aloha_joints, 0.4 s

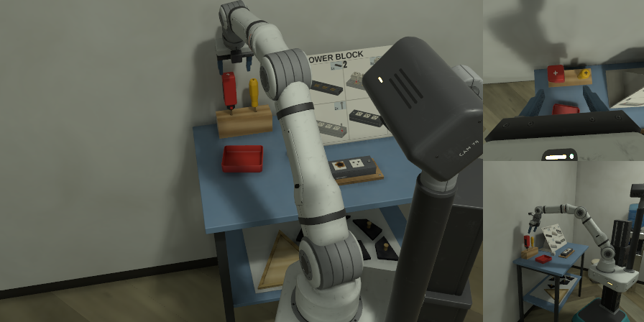R joints 58 34 62 -4 61 10, 428 -610 270, 15 -37 -92, -92 -40 1, 76. Torso joints 395. Base. Camera 37 671 958, 23 -75 -62, -97 -25 -6
[1.008, 0.588, 1.090, -0.073, 1.061, 0.171, 0.69, 0.395, 0.000, 0.000, 0.000]

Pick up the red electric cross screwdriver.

[0.998, 0.633, 1.061, -0.083, 1.046, 0.193, 0.52, 0.395, 0.000, 0.000, 0.000]
